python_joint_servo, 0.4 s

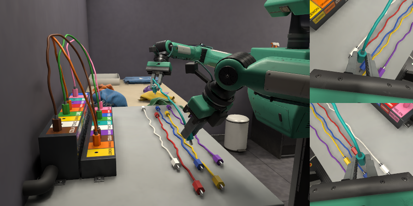R joints 111 75 -99 119 -69 62 -19, 526 -287 123, 29 52 -81, 87 -50 0, 20. L joints 110 72 -101 121 -73 58 -14, 528 256 102, 29 -52 -81, -87 -50 0, 19. Torso joints 521. Base. Camera 727 880 335, -16 -96 -23, -99 17 0
right.servo_j([1.940, 1.316, -1.731, 2.073, -1.202, 1.091, -0.328])
right.gripper.move(0.020)
left.servo_j([1.912, 1.263, -1.761, 2.110, -1.269, 1.013, -0.243])
left.gripper.move(0.019)
torso.move(0.521)
base.move(0.000, 0.000, 0.000)

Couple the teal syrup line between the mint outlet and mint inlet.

right.servo_j([1.918, 1.263, -1.773, 2.046, -1.441, 0.695, 0.024])
right.gripper.move(0.000)
left.servo_j([1.852, 1.120, -1.815, 2.139, -1.818, 0.611, 0.439])
left.gripper.move(0.000)
